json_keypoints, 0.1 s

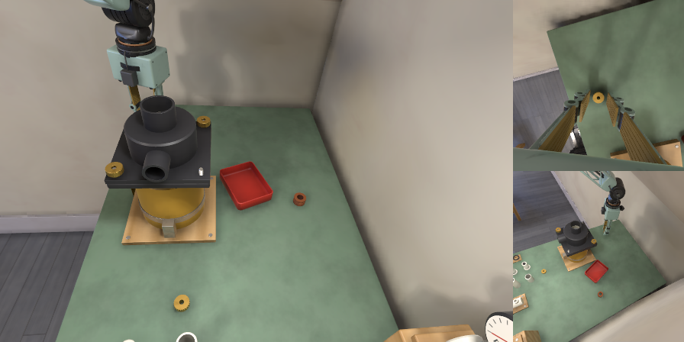R 985 -393 31, 0 0 -100, -38 -92 0, 44. Camera 250 -584 581, 70 -14 -70, -10 -99 9
{"arm": {"points": [985.3, -392.9, 151.2, 997.7, -363.2, 31.2, 973.2, -422.7, 31.2]}}

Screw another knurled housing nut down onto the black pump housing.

{"arm": {"points": [985.4, -392.9, 151.0, 990.2, -381.7, 31.0, 980.9, -404.2, 31.0]}}
